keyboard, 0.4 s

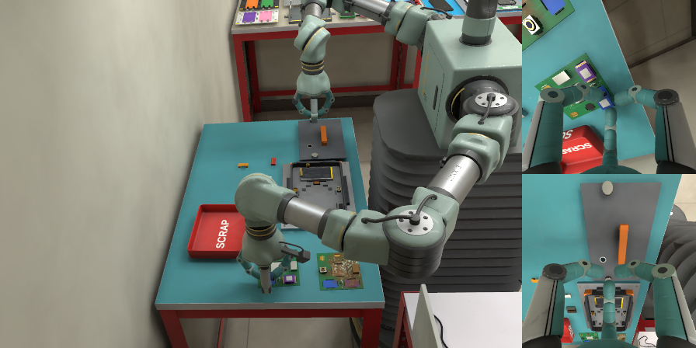R 90 730 1173, 0 100 0, 84 0 -55, 17, tips 0 -16 133, 14 9 133, -14 9 132. L -56 802 654, 0 100 0, 1 0 -100, 21, tips 0 17 130, 18 -7 132, -17 -7 132. Base. Camera 825, -5 62 78, 100 9 0

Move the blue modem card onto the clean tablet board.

R> x1 L> d1 f7 w3 q1 x15
